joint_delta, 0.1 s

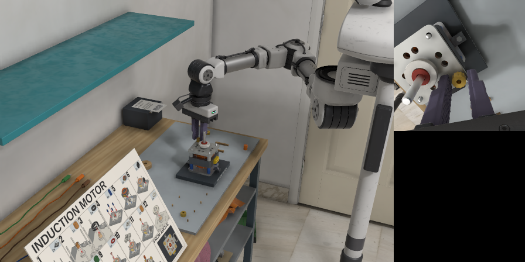R joints 64 95 -87 122 96 -89 -12, 650 -20 938, 0 1 -100, 94 -34 0, 21. Torso joints 645. Base. Camera 102 1380 1733, 33 -83 -46, -93 -38 2

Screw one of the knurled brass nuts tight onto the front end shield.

R500489507503490490209500 B500500500
